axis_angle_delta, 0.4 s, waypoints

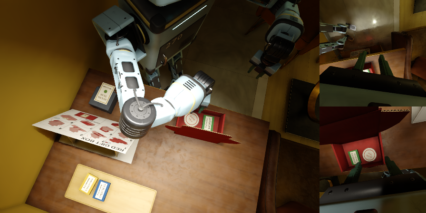R 347 -150 202, 13 -17 -98, -79 -61 0, 67. L 413 188 239, 1 0 -100, 99 13 1, 36. Base. Camera 441 -428 1074, -22 19 -96, 64 77 0

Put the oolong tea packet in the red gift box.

right position: -3.9 -4.2 7.9; rotation: 0.13 0.33 -0.94 0.8
left position: 0.0 0.0 0.0; rotation: 0.92 0.37 -0.16 0.1
base: 0.0 0.0 0.0
